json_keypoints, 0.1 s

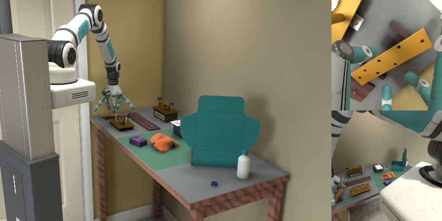R 576 325 53, 0 0 -100, 55 83 0, 63, tips 0 -39 147, 109 -35 132, 23 32 146, -23 32 147, -113 -36 129. Camera -653 -1302 663, 69 67 -29, 70 -71 2
{"arm": {"points": [576.6, 324.9, 172.7, 553.7, 290.2, 52.8, 599.2, 359.1, 52.6], "thumb": [0.0, -39.1, 146.8], "index": [109.4, -35.2, 132.4], "middle": [23.0, 31.8, 146.4], "ring": [-23.3, 32.0, 146.5], "little": [-112.8, -36.4, 129.1]}}

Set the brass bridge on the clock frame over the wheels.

{"arm": {"points": [576.7, 327.6, 156.5, 553.7, 293.8, 36.4, 600.9, 361.8, 36.7], "thumb": [0.0, -39.5, 146.7], "index": [113.1, -36.4, 128.7], "middle": [22.6, 31.1, 146.3], "ring": [-23.4, 32.0, 146.4], "little": [-112.6, -36.4, 129.3]}}
